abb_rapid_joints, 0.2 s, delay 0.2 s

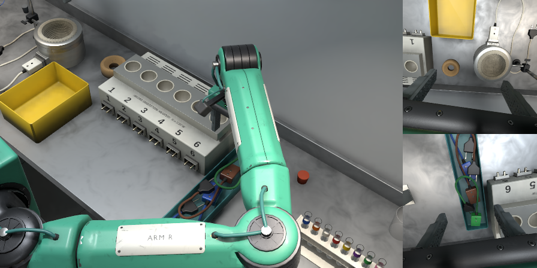R joints 103 50 -90 103 -80 98 -133, 573 -261 1006, 0 0 -100, -11 99 0, 80. L joints 117 58 -90 102 -71 109 -134, 531 341 1120, 0 0 -100, 0 100 0, 110. Torso joints 543. Camera -23 -751 1869, 47 47 -75, 71 -70 2
T_ROB_R: MoveAbsJ [102.6,50.0,-89.7,102.8,-79.9,97.9,-132.9], vmax, fine, tool0;
T_ROB_R: g_MoveTo 80.2;
T_ROB_L: MoveAbsJ [116.8,58.4,-90.5,101.8,-71.1,108.7,-133.6], vmax, fine, tool0;
T_ROB_L: g_MoveTo 110.0;
Set_torso [543.4];

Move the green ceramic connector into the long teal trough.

Stop;
